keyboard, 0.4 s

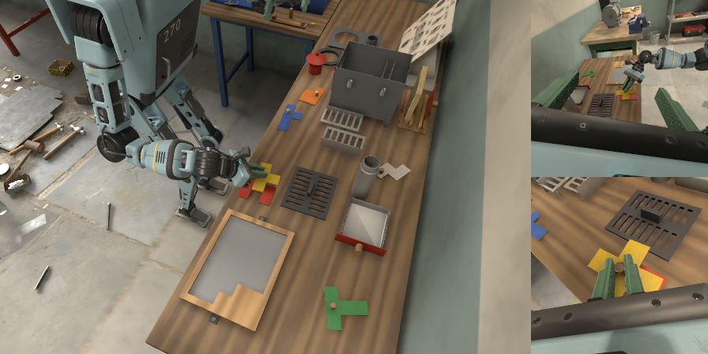R -9 852 649, 73 60 32, 40 0 -92, 14. L 59 509 987, -22 23 -95, -88 37 29, 110. Base. Camera 940, 0 80 59, 100 0 0

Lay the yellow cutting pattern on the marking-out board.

R> a34 r1 s92 e2 x14
